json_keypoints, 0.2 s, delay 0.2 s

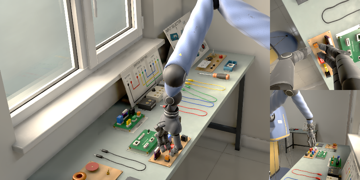R 614 -57 68, 7 0 -100, 88 -47 6, 22, tips 0 -23 177, 15 21 178, -15 21 178. Camera 14 1255 1110, 44 -77 -46, -88 -47 -6
{"arm": {"points": [605.4, -56.7, 187.3, 595.3, -46.8, 66.3, 631.9, -66.5, 68.8], "thumb": [0.0, -23.1, 176.8], "index": [15.2, 21.0, 178.2], "middle": [-15.2, 21.0, 178.2]}}

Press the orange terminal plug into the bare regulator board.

{"arm": {"points": [605.1, -57.7, 180.7, 595.0, -47.6, 59.7, 631.8, -67.5, 62.3], "thumb": [0.0, -22.7, 176.9], "index": [15.2, 21.4, 178.4], "middle": [-15.2, 21.4, 178.4]}}
